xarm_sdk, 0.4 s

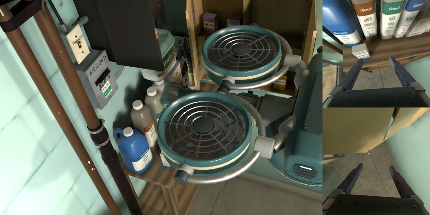R 293 -16 1179, 2 17 -99, 89 -46 -7, 80. L 79 477 963, 9 64 -76, 99 -14 1, 80. Camera -690 8 2107, 57 41 -71, 43 -89 -17
right.set_servo_cartesian([293.2, -15.9, 1178.6, -176.2, -9.0, 61.9])
right.set_gripper_position(850)
left.set_servo_cartesian([79.1, 476.6, 962.5, 179.6, -40.5, 82.3])
left.set_gripper_position(850)

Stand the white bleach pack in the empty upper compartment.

right.set_servo_cartesian([293.3, -15.8, 1178.7, -176.2, -9.0, 61.9])
left.set_servo_cartesian([29.6, 500.6, 954.2, 179.9, -39.9, 92.6])
